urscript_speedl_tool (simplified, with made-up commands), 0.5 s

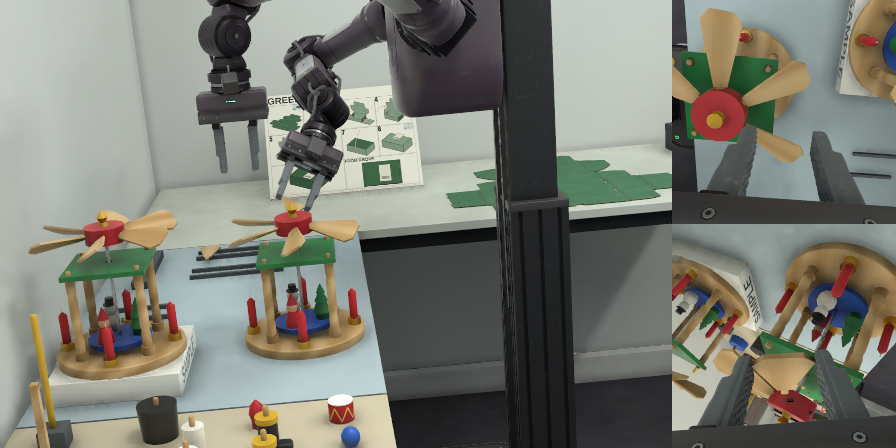R -115 436 1810, -35 66 -66, 87 50 4, 46. L -189 326 1628, 0 100 0, -100 0 -2, 40. Base. Camera 649, -2 26 96, 100 9 0

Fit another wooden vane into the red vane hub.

right: speedl(in_tool([-0.042, -0.006, 0.024, -0.14, 0.04, -0.07]), a=5)
right: rq_move(173)
left: speedl(in_tool([0.001, 0.001, 0.000, 0.00, 0.00, 0.00]), a=5)
left: rq_move(161)
set_base([0.000, 0.000, 0.000])
